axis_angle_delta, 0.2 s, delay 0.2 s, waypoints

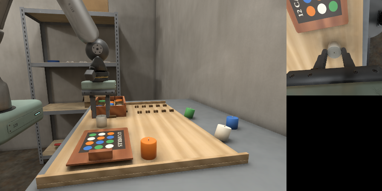R 409 -2 857, 0 0 -100, -100 9 0, 37. Base. Camera 472 -553 1013, 16 97 -16, 99 -17 -1

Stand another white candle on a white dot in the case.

position: 0.1 0.9 4.6; rotation: -0.14 -0.31 -0.94 0.4; gripper: 2.7
base: 0.0 0.0 0.0
